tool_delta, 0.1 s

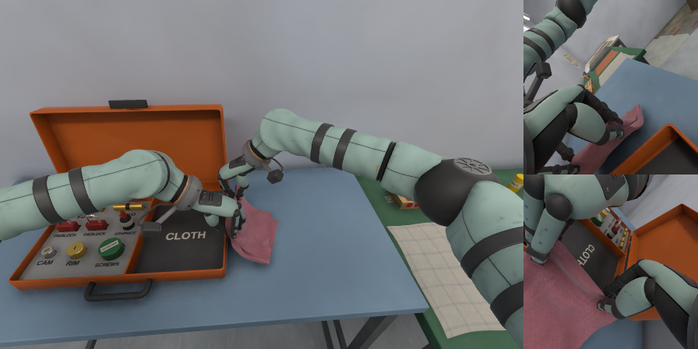R -61 412 412, 0 100 0, -99 0 10, 0, tips 13 29 104, 18 42 105, 4 41 106. L -54 411 307, 21 98 2, -98 21 -6, 0, tips 11 -27 105, 18 -38 104, 3 -40 106. Base. Camera 493, 1 64 77, 100 -1 0

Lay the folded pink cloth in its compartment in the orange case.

R505527502497500503500t505535480i497476486m501485491 L500528496501500500500t507462479i497522486m502514492 B500500500
